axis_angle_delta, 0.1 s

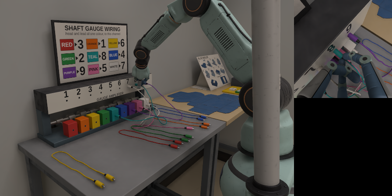R 627 -163 1029, 45 -41 -79, -89 -23 -38, 14, tips 0 28 100, 10 2 143, -7 1 143. Base. Camera -174 737 1295, 62 -74 -27, -77 -64 1

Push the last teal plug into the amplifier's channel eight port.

position: 0.0 0.0 0.0; rotation: 0.80 0.60 0.04 0.3; gripper: 2.5; thumb: 0.0 0.0 0.0; index: 0.7 0.4 -0.1; middle: -0.7 0.4 -0.1
base: 0.0 0.0 0.0
